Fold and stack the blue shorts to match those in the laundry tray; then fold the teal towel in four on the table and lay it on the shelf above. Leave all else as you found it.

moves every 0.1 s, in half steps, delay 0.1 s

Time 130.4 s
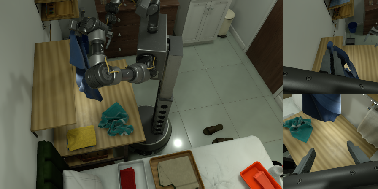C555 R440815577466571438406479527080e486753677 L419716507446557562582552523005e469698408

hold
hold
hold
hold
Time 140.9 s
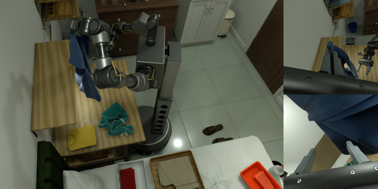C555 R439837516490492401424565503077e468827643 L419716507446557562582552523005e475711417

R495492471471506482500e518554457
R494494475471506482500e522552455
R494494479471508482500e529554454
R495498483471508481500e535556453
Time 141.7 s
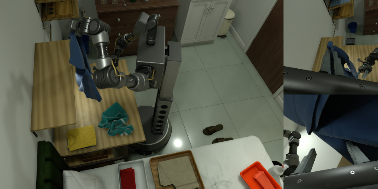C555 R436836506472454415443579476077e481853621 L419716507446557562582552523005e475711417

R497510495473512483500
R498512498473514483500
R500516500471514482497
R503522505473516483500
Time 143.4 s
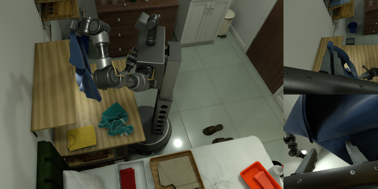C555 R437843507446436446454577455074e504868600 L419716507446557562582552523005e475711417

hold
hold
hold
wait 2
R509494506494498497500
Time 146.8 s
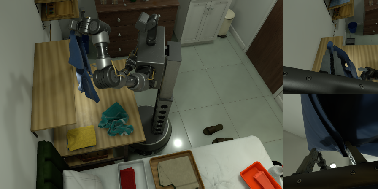C555 R431810509438428469476555420071e504868587 L419716507446557562582552523005e475711416

hold
hold
hold
hold
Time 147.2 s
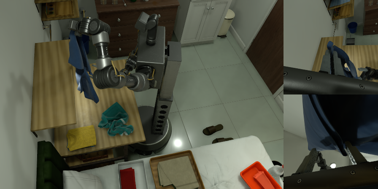C555 R431810509438428469476555420071e504868587 L419716507446557562582552523005e475711416

hold
hold
hold
hold
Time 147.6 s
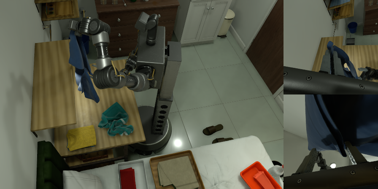C555 R431810509438428469476555420071e504868587 L419716507446557562582552523005e475711416

hold
hold
hold
hold
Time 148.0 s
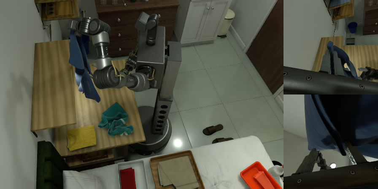C555 R431810509438428469476555420071e504868587 L419716507446557562582552523005e475711416

hold
hold
hold
hold
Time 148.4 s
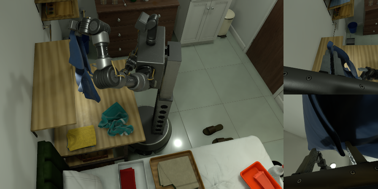C555 R431810509438428469476555420071e504868587 L419716507446557562582552523005e475711416

hold
hold
hold
hold
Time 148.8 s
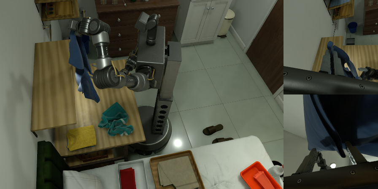C555 R431810509438428469476555420071e504868587 L419716507446557562582552523005e475711416

hold
hold
hold
hold
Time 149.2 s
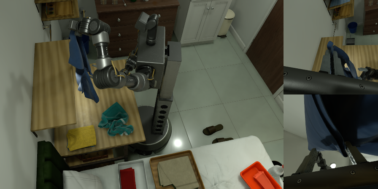C555 R431810509438428469476555420071e504868587 L419716507446557562582552523005e475711416

hold
hold
hold
hold
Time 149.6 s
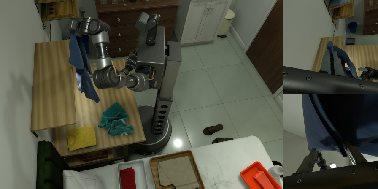C555 R431810509438428469476555420071e504868587 L419716507446557562582552523005e475711416

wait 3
R500498500500500500489
R498496500
R496494497500500500474
R496492497
R494492497
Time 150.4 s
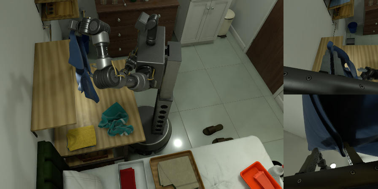C555 R430810509438428469476555420047e503867587 L419716507446557562582552523005e475711416

hold
hold
hold
R502500502500500500490
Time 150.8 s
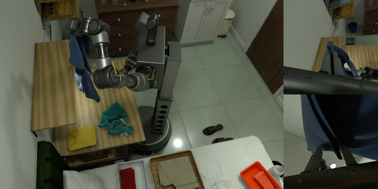C555 R430809509438428469476555420045e503867586 L419716507446557562582552523005e475711416

R500498500500500500490
R500498500500500500490
R500498500500500500495
hold
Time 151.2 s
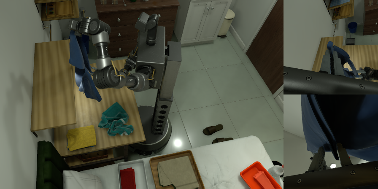C555 R430809509438428469476555420030e503867586 L419716507446557562582552523005e475711416

R500500500
R500500500500500500490
R500500500500500500490
R502500500500500500497
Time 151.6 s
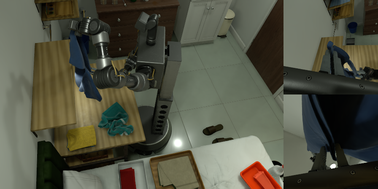C555 R429809509438428469476555420020e502867586 L419716507446557562582552523005e475711416

hold
hold
hold
R500500500500500500491
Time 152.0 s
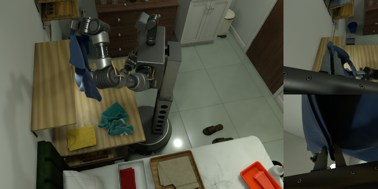C555 R430809509438428469476555420017e503867586 L419716507446557562582552523005e475711416

hold
hold
hold
R500498502500500500495
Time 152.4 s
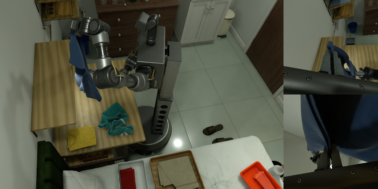C555 R430809509438428469476555420006e503867586 L419716507446557562582552523005e475711416

hold
hold
hold
hold
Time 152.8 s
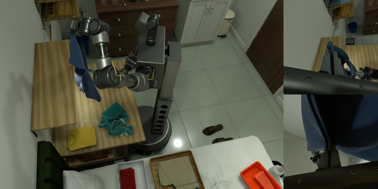C555 R429809509437428469476555420003e502867586 L419716507446557562582552523005e475711416

hold
hold
R502500500
hold
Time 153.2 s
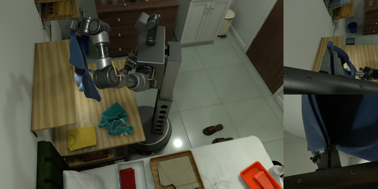C555 R429809509437428469476555420003e502867586 L419716507446557562582552523005e475711416

hold
hold
hold
hold
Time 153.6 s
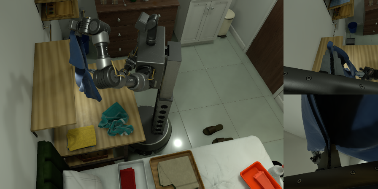C555 R430809509437428469476555420003e503867586 L419716507446557562582552523005e475711416

hold
hold
B499500501
B494500509
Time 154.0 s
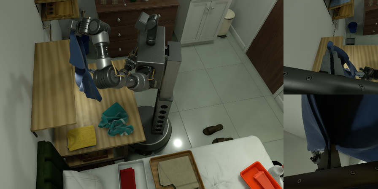C555 R430809509437428469476555420003e503867586 L419716507446557562582552523005e475711416

B484500524
R505498497 L509496496 B472499543
B462498559
R518492493 B455497568
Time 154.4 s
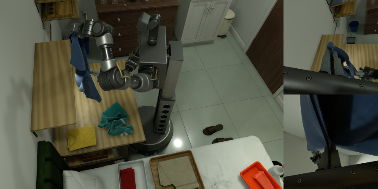C555 R435810502439429466481555419003e505867584 L424717501443558559581552527005e488711412

B452497571
R504498503 L504498503 B454497569
L495500507 B458497563
B464497553
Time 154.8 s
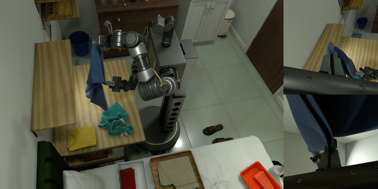C555 R465808481448428454497555417003e515867575 L456716476432557547573553543005e532711404

B475498536
L496500501 B487499518
R491504503 L487502502
L481504505
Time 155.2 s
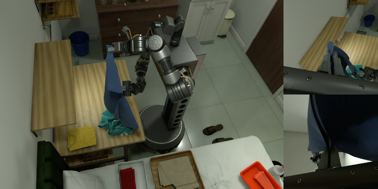C555 R483808471453428449507555417003e521867571 L475716466427557538568553551005e558711403

hold
hold
R508496499
hold
